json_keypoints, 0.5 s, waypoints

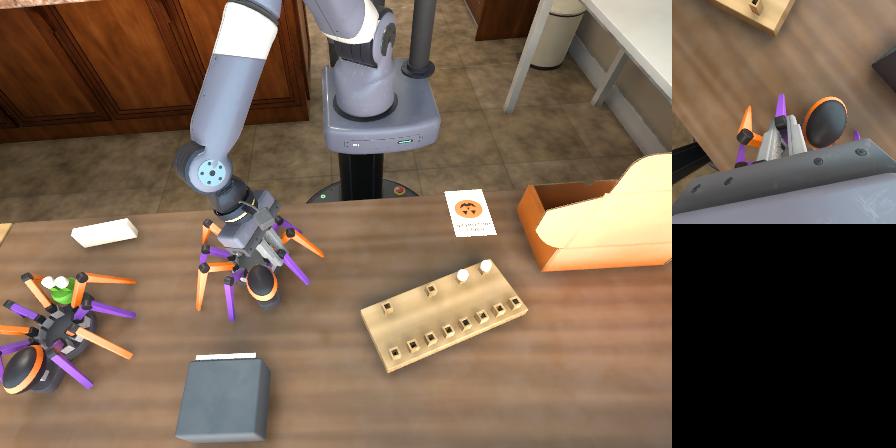R 496 -200 88, 15 34 -93, 90 -43 -1, 12. Base. Camera 876 -66 687, -59 -3 -80, 4 100 -7
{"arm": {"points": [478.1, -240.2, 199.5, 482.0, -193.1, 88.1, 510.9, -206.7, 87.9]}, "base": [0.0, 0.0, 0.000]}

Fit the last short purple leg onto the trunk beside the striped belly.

{"arm": {"points": [477.3, -240.4, 185.9, 486.5, -195.9, 74.4, 504.6, -204.4, 74.3]}}
